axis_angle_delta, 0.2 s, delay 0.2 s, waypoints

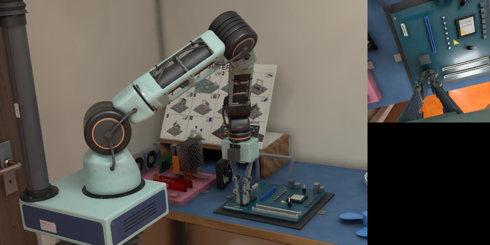R 496 -84 27, 0 0 -100, 0 -100 0, 7. Base. Camera -940 -894 726, 79 55 -27, 55 -83 -8

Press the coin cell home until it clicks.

position: 0.2 -0.1 1.9; rotation: 0.80 -0.59 -0.11 0.5; gripper: 5.0
base: 0.0 0.0 0.0
